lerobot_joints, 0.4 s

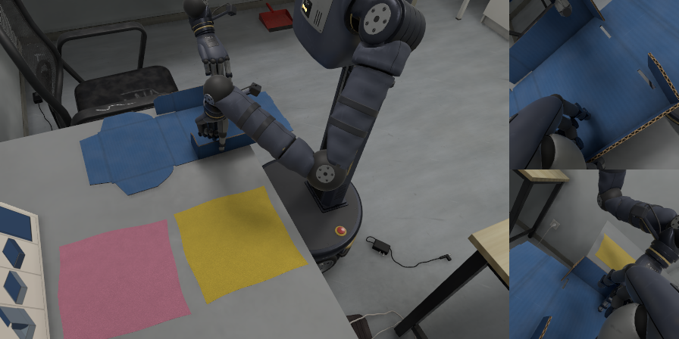R joints 51 61 -75 125 99 -46 -49, 336 -96 911, -2 22 -98, -10 97 22, 72, tips 16 -13 123, 16 106 123, 7 44 74, -10 40 66, -22 39 60. L joints 29 25 -48 111 49 -95 -29, 398 84 834, -2 35 -94, -6 93 35, 26, tips 11 -33 122, 15 -104 124, 6 -44 74, -10 -40 66, -22 -39 60. Torso joints 723. Base. Camera 621 798 1633, -27 -58 -77, -93 36 6
{"right_j1.pos": 50.7, "right_j2.pos": 61.1, "right_j3.pos": -74.7, "right_j4.pos": 125.3, "right_j5.pos": 98.9, "right_j6.pos": -45.6, "right_j7.pos": -49.0, "right_grip.pos": 75, "right_thumb_x.pos": 15.7, "right_thumb_y.pos": -12.6, "right_thumb_z.pos": 122.5, "right_index_x.pos": 15.5, "right_index_y.pos": 105.6, "right_index_z.pos": 123.3, "right_middle_x.pos": 6.5, "right_middle_y.pos": 43.8, "right_middle_z.pos": 73.8, "right_ring_x.pos": -9.5, "right_ring_y.pos": 40.0, "right_ring_z.pos": 65.9, "right_little_x.pos": -21.6, "right_little_y.pos": 38.7, "right_little_z.pos": 59.6, "left_j1.pos": 29.4, "left_j2.pos": 24.9, "left_j3.pos": -47.5, "left_j4.pos": 110.6, "left_j5.pos": 48.8, "left_j6.pos": -95.4, "left_j7.pos": -29.2, "left_grip.pos": 27, "left_thumb_x.pos": 10.9, "left_thumb_y.pos": -32.8, "left_thumb_z.pos": 122.3, "left_index_x.pos": 14.6, "left_index_y.pos": -103.7, "left_index_z.pos": 124.3, "left_middle_x.pos": 6.1, "left_middle_y.pos": -43.6, "left_middle_z.pos": 74.2, "left_ring_x.pos": -10.0, "left_ring_y.pos": -39.9, "left_ring_z.pos": 66.2, "left_little_x.pos": -21.6, "left_little_y.pos": -39.1, "left_little_z.pos": 59.8, "t1.pos": 722.9, "forward.pos": 0.0, "left.pos": 0.0, "turn_left.pos": 0.0}

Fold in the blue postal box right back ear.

{"right_j1.pos": 48.7, "right_j2.pos": 63.1, "right_j3.pos": -71.1, "right_j4.pos": 118.7, "right_j5.pos": 103.5, "right_j6.pos": -40.8, "right_j7.pos": -50.7, "right_grip.pos": 76, "right_thumb_x.pos": 15.5, "right_thumb_y.pos": -12.6, "right_thumb_z.pos": 122.5, "right_index_x.pos": 15.5, "right_index_y.pos": 105.6, "right_index_z.pos": 123.3, "right_middle_x.pos": 6.6, "right_middle_y.pos": 43.9, "right_middle_z.pos": 73.4, "right_ring_x.pos": -9.5, "right_ring_y.pos": 40.0, "right_ring_z.pos": 66.0, "right_little_x.pos": -21.4, "right_little_y.pos": 38.8, "right_little_z.pos": 59.7, "left_j1.pos": 29.7, "left_j2.pos": 24.5, "left_j3.pos": -48.3, "left_j4.pos": 109.7, "left_j5.pos": 47.9, "left_j6.pos": -95.9, "left_j7.pos": -29.0, "left_grip.pos": 26, "left_thumb_x.pos": 10.9, "left_thumb_y.pos": -33.2, "left_thumb_z.pos": 122.4, "left_index_x.pos": 14.6, "left_index_y.pos": -104.7, "left_index_z.pos": 123.3, "left_middle_x.pos": 6.1, "left_middle_y.pos": -43.8, "left_middle_z.pos": 74.3, "left_ring_x.pos": -10.2, "left_ring_y.pos": -40.0, "left_ring_z.pos": 66.6, "left_little_x.pos": -20.5, "left_little_y.pos": -38.9, "left_little_z.pos": 59.1, "t1.pos": 722.5, "forward.pos": 0.0, "left.pos": 0.0, "turn_left.pos": 0.0}
